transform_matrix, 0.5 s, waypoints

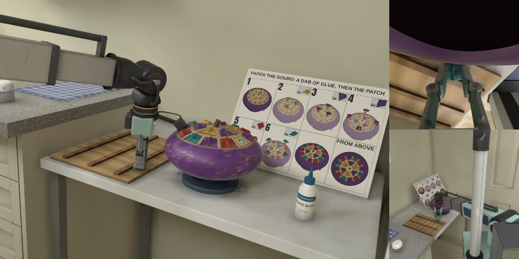R 578 424 833, -5 10 -99, -4 -99 -10, 24. Base. Camera 683 -514 1215, 3 96 -29, 100 -1 8
matrix: 0.998 -0.035 -0.046 0.578 -0.030 -0.994 0.100 0.424 -0.049 -0.099 -0.994 0.833; gripper: 0.024
base: 0.000 0.000 0.000

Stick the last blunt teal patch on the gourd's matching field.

matrix: 0.998 -0.035 -0.046 0.578 -0.031 -0.995 0.100 0.425 -0.049 -0.099 -0.994 0.832; gripper: 0.002
